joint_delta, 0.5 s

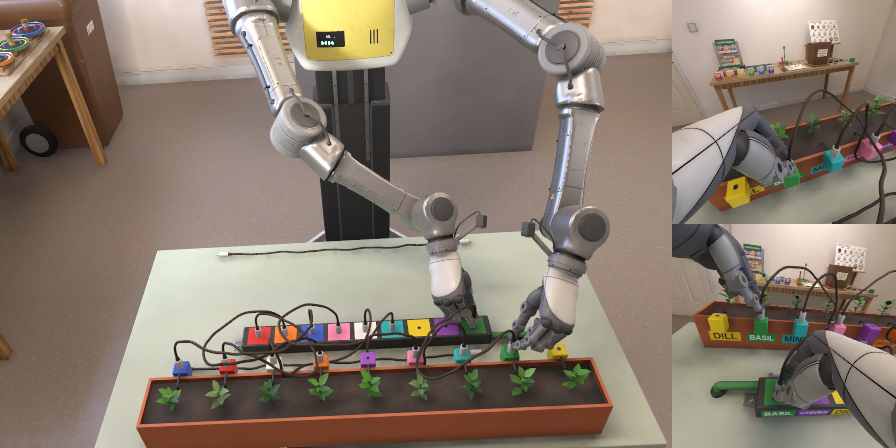R joints 66 -4 -100 51 19 -51 139, 702 222 52, 20 43 -88, 94 -34 4, 2, tips 16 38 136, 17 63 137, 7 48 68, -12 47 60. L joints 74 47 -120 61 51 12 99, 823 272 131, 4 -51 -86, -100 0 -4, 0, tips 17 -41 134, 18 -62 135, 7 -47 78, -11 -44 69. Torso joints 801. Base. Camera 1483 -13 995, -76 -3 -65, 1 100 -6

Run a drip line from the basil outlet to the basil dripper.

R498498499497498501501508t499494498i499507498m500501503r500498504 L498503508507498493495510t498509500i499493500m500500502r500501502 B500500500
